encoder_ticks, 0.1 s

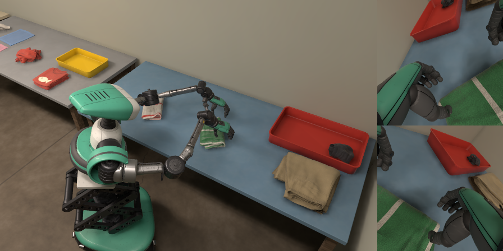R joints 94 8 -66 68 38 -81 61, 706 28 75, 4 9 -100, 99 -12 3, 55, tips 15 12 124, 21 82 125, 4 82 125, -12 82 122, -28 85 109. L joints 84 33 -46 70 57 -71 13, 736 197 73, 1 -11 -99, -97 23 -4, 55, tips 15 -12 124, 21 -82 126, 4 -82 125, -13 -82 121, -28 -84 109. Torso joints 121. Base. Camera 298 -1128 1296, 13 72 -68, 98 -21 -3
3122,2137,1302,2818,2476,1122,2741,55,15,12,124,21,82,125,4,82,125,-12,82,122,-28,85,109,3009,2420,1526,2845,2698,1239,2195,55,15,-12,124,21,-82,126,4,-82,125,-13,-82,121,-28,-84,109,121,0,0,2048

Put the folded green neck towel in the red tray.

3106,2118,1309,2763,2493,1141,2717,55,15,12,124,21,82,125,4,82,125,-13,82,122,-28,85,109,3012,2390,1513,2788,2693,1233,2182,55,15,-12,124,21,-82,126,4,-82,125,-13,-83,121,-28,-84,109,122,0,0,2048
